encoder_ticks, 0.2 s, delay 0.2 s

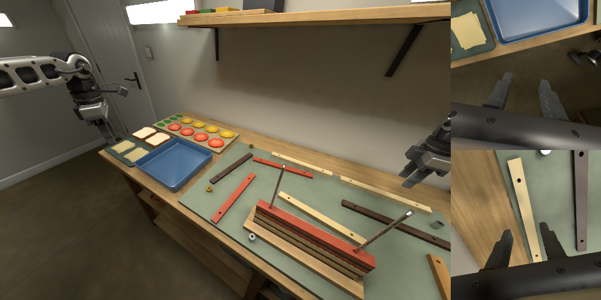R joints 96 61 -114 41 -73 79 -78, 463 -602 120, 0 0 -100, -83 56 0, 43. L joints 110 45 -113 60 -74 89 -49, 550 381 230, 0 0 -100, -87 -49 0, 43. Torso joints 466. Base. Head 0 38. Camera 126 0 502, 79 0 -61, 0 -100 0
3135,2748,746,2516,1214,2951,1155,43,3295,2562,758,2727,1211,3060,1491,43,466,0,0,2048,2049,2477

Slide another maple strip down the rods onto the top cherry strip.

3074,2738,755,2504,1233,2904,1149,38,3295,2562,758,2727,1211,3060,1492,43,466,0,0,2048,2049,2477
